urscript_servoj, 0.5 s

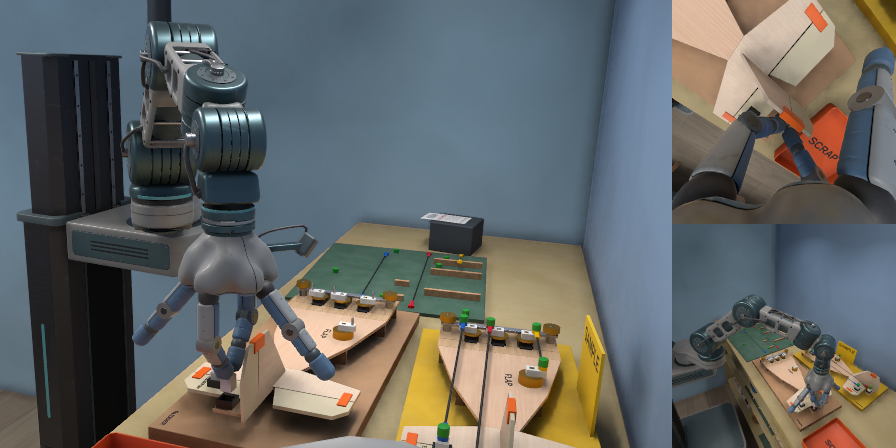R joints 57 -11 44 70 0 65 42, 487 -491 906, 1 -1 -100, 3 -100 1, 1, tips 0 -10 157, 120 0 142, 0 10 157, -120 0 142. Torso joints 576. Base. Camera 848 -1126 1254, -34 91 -24, 93 35 4
servoj([0.9943, -0.1860, 0.7642, 1.2270, -0.0005, 1.1367, 0.7373])
rq_move(254)
set_thumb([0.000, -0.010, 0.157])
set_index([0.120, 0.000, 0.142])
set_middle([0.000, 0.010, 0.157])
set_ring([-0.120, 0.000, 0.142])
set_torso([0.576])
set_base([0.000, 0.000, 0.0000])

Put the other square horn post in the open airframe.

servoj([0.9930, -0.1779, 0.7855, 1.2222, -0.0181, 1.1244, 0.7550])
rq_move(255)
set_thumb([0.000, -0.008, 0.156])
set_middle([0.000, 0.006, 0.155])
set_base([0.000, 0.000, -0.0003])
